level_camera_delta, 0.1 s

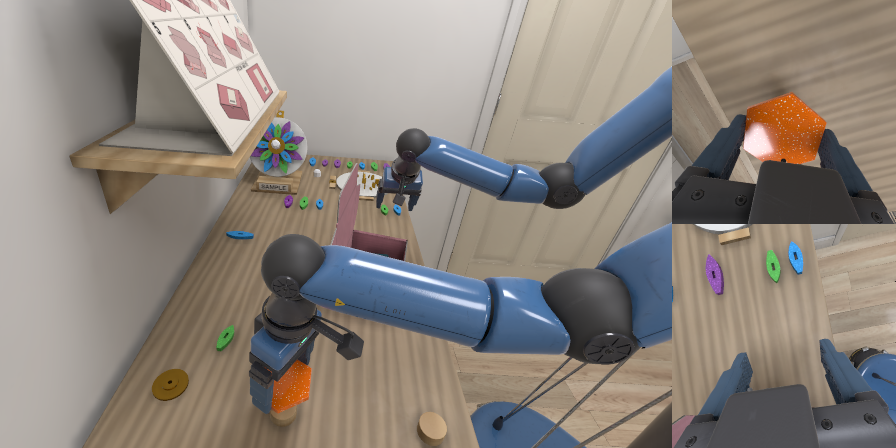R 196 459 866, 2 90 44, 100 0 -4, 78. L -46 483 331, -7 100 4, 53 0 85, 82. Base. Camera 576, 4 53 85, 100 -7 0

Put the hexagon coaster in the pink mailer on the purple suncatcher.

R500500500 L527498520500497500496 B500500500
